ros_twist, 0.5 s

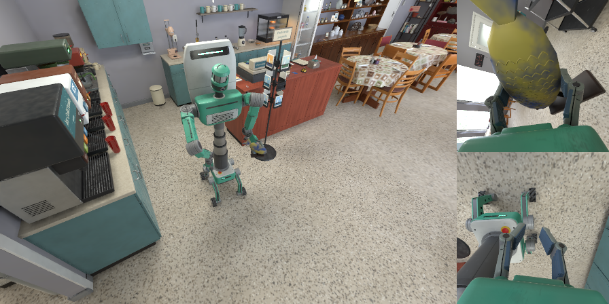R 221 -197 621, 0 0 -100, -26 -96 0, 28. L 471 168 983, 97 0 -23, -18 -62 -76, 83. Base. Camera 1451 -508 2044, -68 28 -68, 39 92 -1

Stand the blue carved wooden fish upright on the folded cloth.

right_twist: {linear: {x: 0.000, y: 0.000, z: 0.000}, angular: {x: 0.00, y: 0.00, z: 0.00}}
right_gripper: {position: 0.028}
left_twist: {linear: {x: 0.000, y: 0.001, z: 0.000}, angular: {x: 0.00, y: 0.00, z: 0.00}}
left_gripper: {position: 0.073}
cmd_vel: {linear: {x: 0.190, y: 0.019}, angular: {z: 0.002}}
